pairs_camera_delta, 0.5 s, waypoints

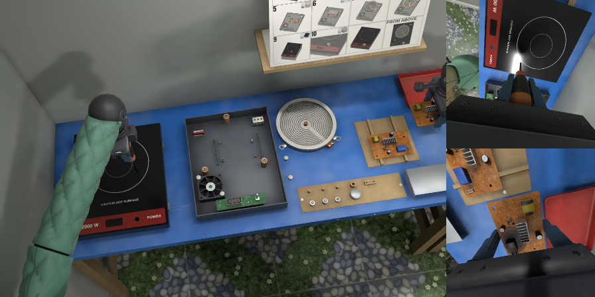R 675 -119 1538, 5 46 89, -15 -87 46, 87. L -267 9 1326, 5 46 89, -14 -87 46, 29. Base. Camera 1415, -5 -46 -89

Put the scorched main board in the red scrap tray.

R: position x=+37 y=-119 z=+62 rotation rx=+0.2 ry=+0.3 rz=-0.1 grip=-10 | L: position x=+0 y=+0 z=+1 rotation rx=+0.0 ry=+0.1 rz=+0.0 grip=-29 | base forward=+0 left=+0 turn_left=+0.0
